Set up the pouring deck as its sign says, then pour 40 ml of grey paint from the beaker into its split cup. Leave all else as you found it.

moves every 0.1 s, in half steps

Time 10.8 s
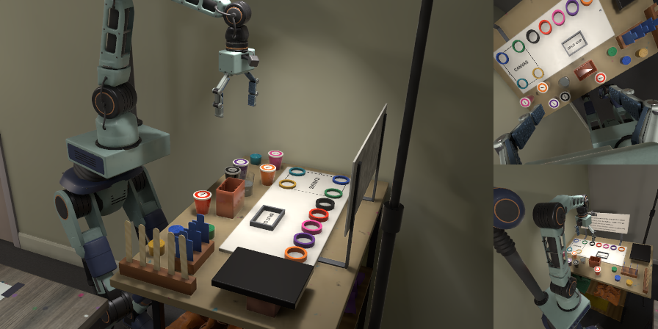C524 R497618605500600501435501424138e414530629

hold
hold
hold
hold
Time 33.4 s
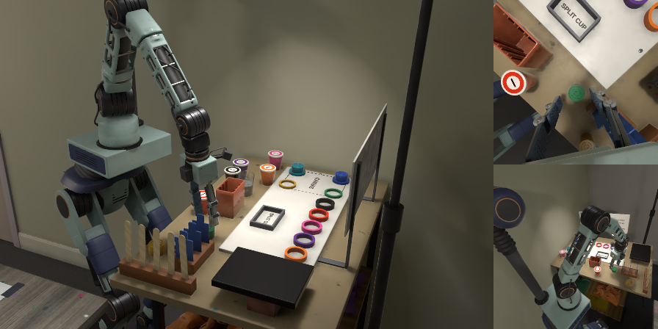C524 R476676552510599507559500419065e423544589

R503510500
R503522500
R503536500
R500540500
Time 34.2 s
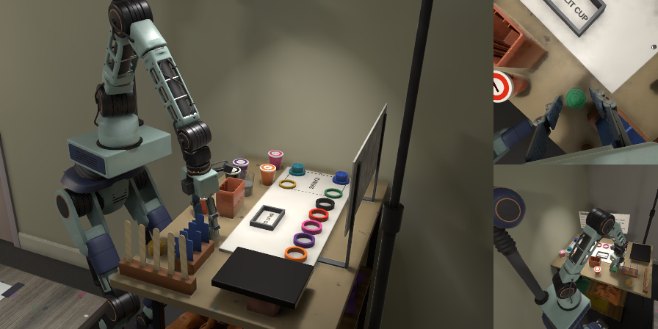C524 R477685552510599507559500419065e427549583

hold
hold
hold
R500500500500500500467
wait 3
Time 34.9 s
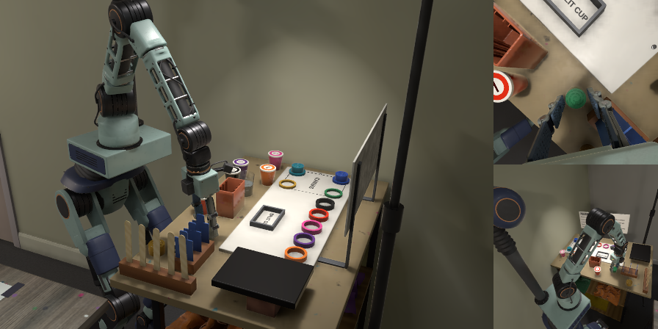C524 R477685552510599507559500419054e427549584

hold
hold
R500492500
R500480500
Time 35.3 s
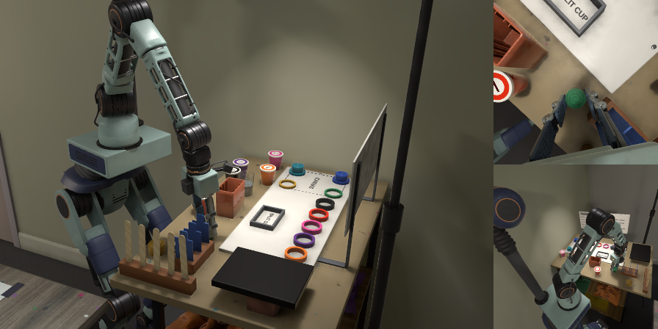C524 R477685552510599507559500419042e427548584

R505460503
R516438510
R534426521
R554428533
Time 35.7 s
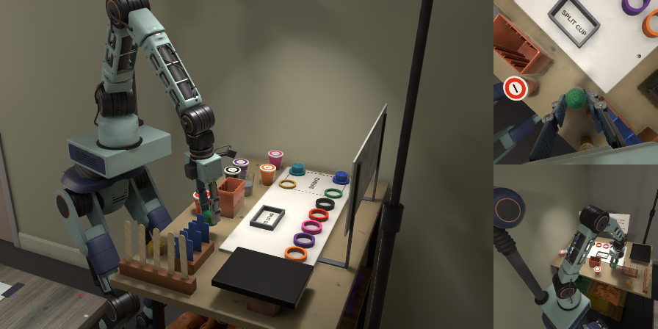C524 R480673555510599507559500419042e424543591

R570440543
R581454549
R589466553
R591476554
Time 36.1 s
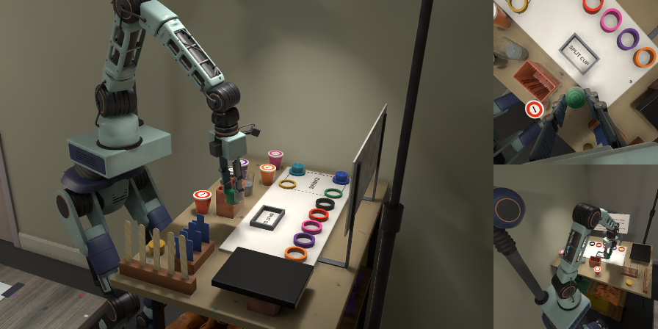C524 R497662565510599507559500419042e429542597

R593484557
R592490556
R592494556
R590500557
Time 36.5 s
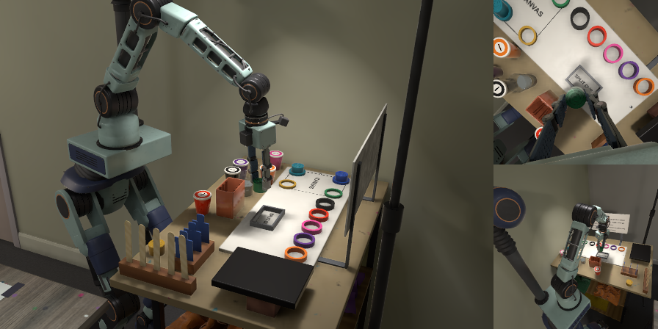C524 R517659577510599508559501419042e440545599

R592504556
R591506554
R592508556
R590512557
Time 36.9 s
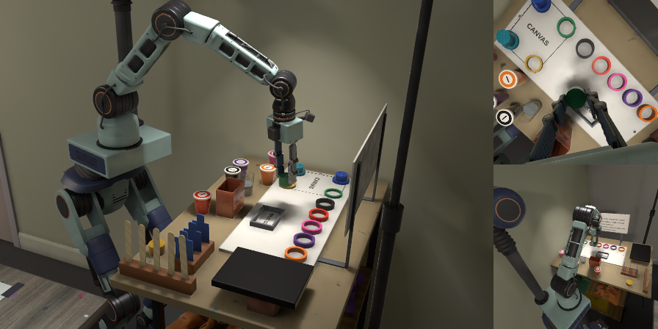C524 R537660590509599508559501419042e453553602

R592516556
R592518556
R591522554
R588526554499500498500
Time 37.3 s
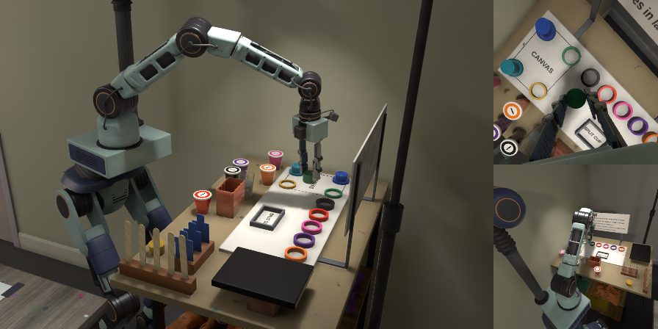C524 R557664602509599508559501420042e468566607

R584530552
R580534548
R566538538
R547540528
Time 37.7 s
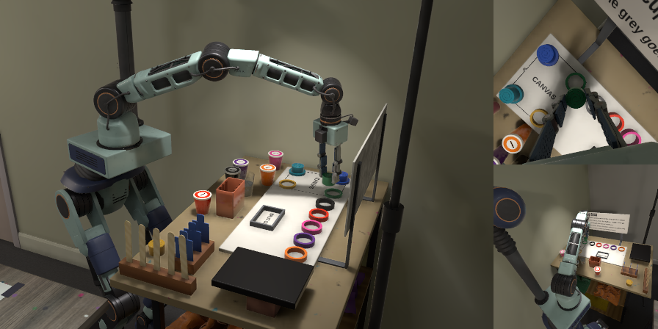C524 R573672613509599508559501420042e481585614

R528534518
R514526507
R504516499
hold
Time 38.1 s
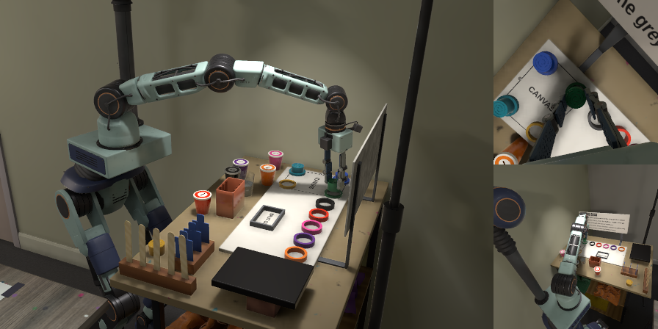C524 R577677615510599508559500420042e484592616

hold
hold
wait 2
R500502500
R500506500
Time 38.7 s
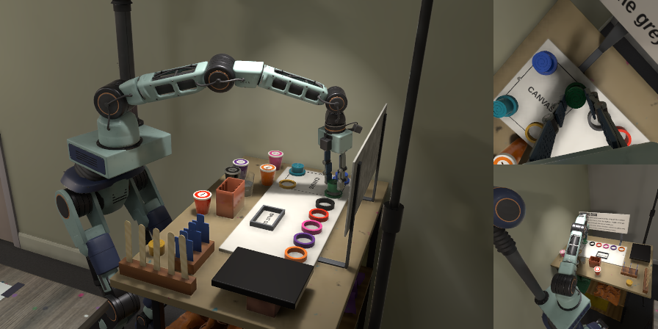C524 R577678615510599508559500420042e484592615

R500510500
R500512500
R500512500
R500510500
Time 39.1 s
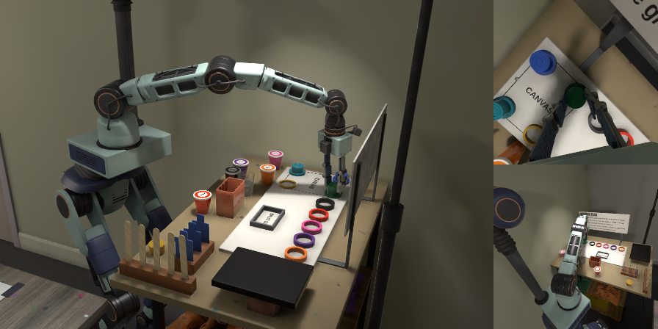C524 R577681615510599508559500420042e485593615

R500510500
R502510499
R502508499
hold
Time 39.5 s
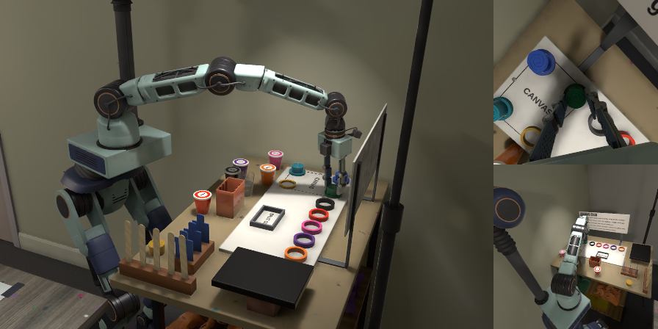C524 R577682615510599508559500420042e485594615

hold
R500502500500500500524
hold
hold
hold
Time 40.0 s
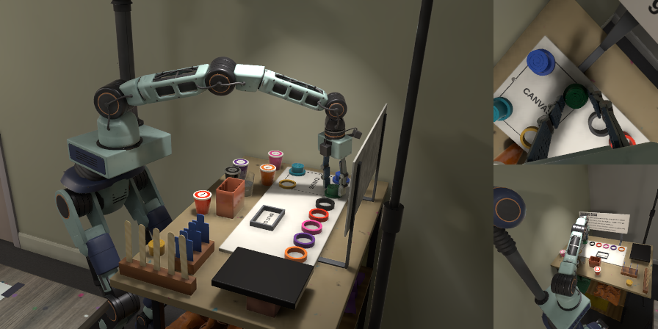C524 R577682614510599508559500420062e485594615

hold
hold
R500492500
R500480500
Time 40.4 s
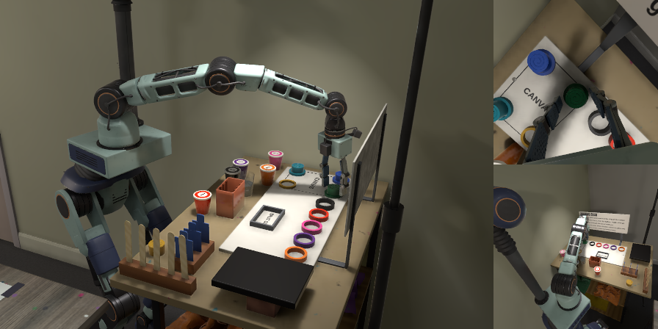C524 R577681614510599508559500420066e485594615

R496470498
R490464495
R473460484
R450460469501502502500
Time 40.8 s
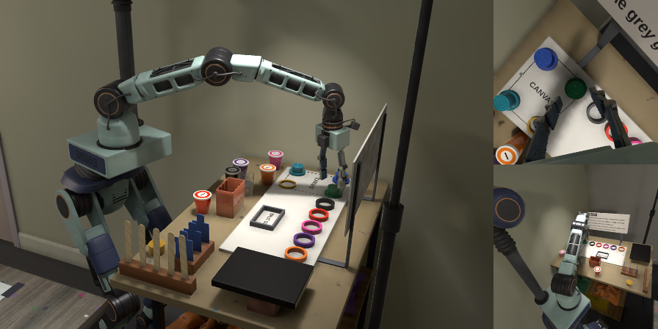C524 R573674612510599508559500419066e482587614

R428460456500504503500
R418464449498506501500
R412466446498508501500
R408466444500510503500
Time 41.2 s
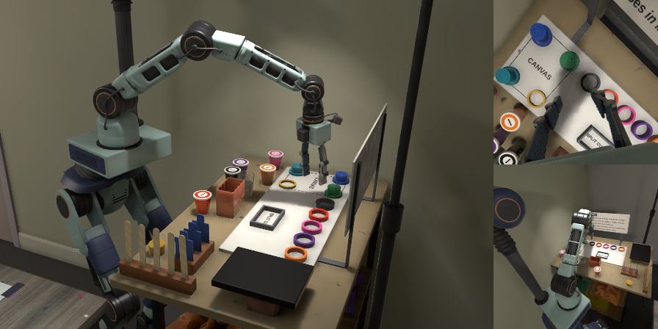C524 R556666601510599506555500416066e469567608

R408470444500512506500
R411472444500512506500
R411474444498510504500
R408476444498510504500
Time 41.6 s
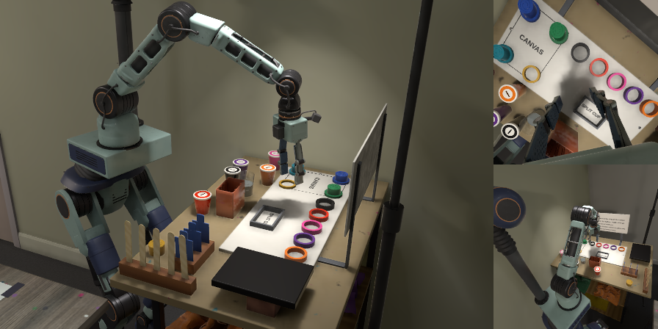C524 R536660589509600505548500412066e455553604

R408476444498512504500
R411478444500512506500
R411480444500510506500
R410482443500510503500
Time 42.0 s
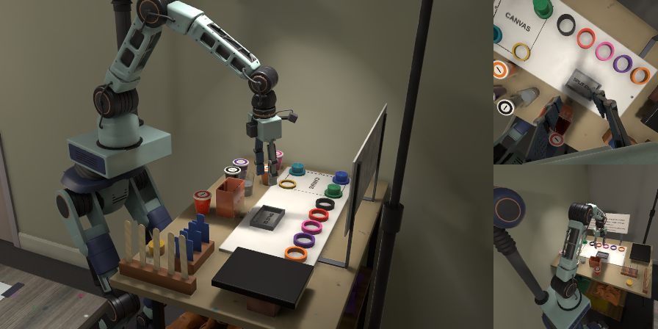C524 R517655577507600503540500408066e442545604

R408482444500512503500
R407484443498512504500
R407488443498512504500
R408490441500510506500
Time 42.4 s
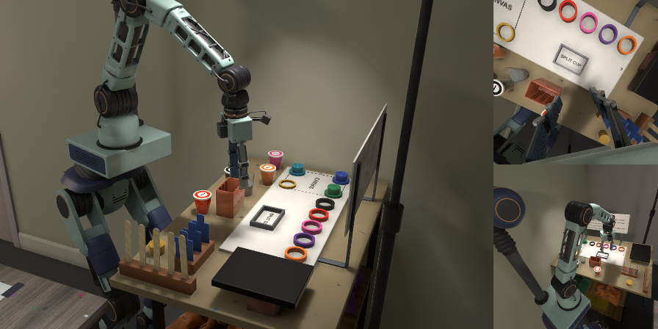C524 R497652564506600502532500405066e430539604

R410492443500510506500
R407496443500512503500
R408500444500512503500
R408504444498510504500
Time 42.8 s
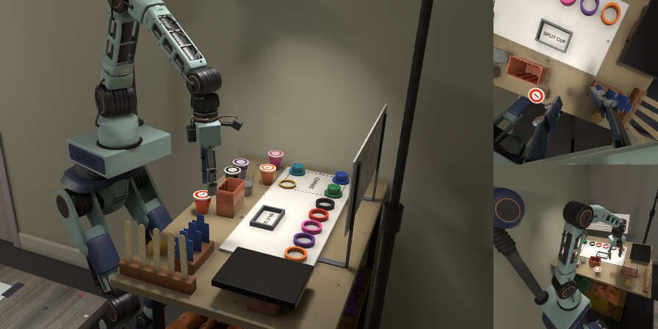C524 R476651552504600501524500403066e422536604

R408510444498510504500
R410516443498512504500
R411526444500512503500
R415538446500510503500
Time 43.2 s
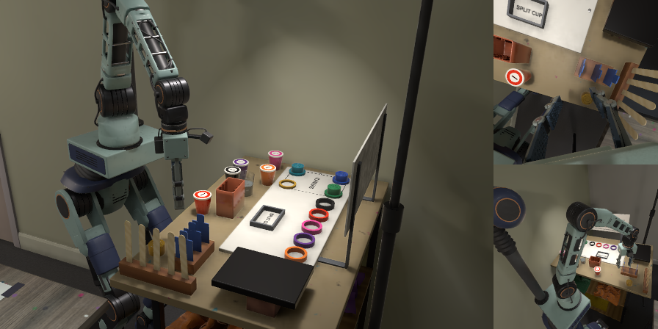C524 R457656539502600500516500401066e417536601

R424552454500508503500
R439566462498506504500
R460568474498504504500
R478562487
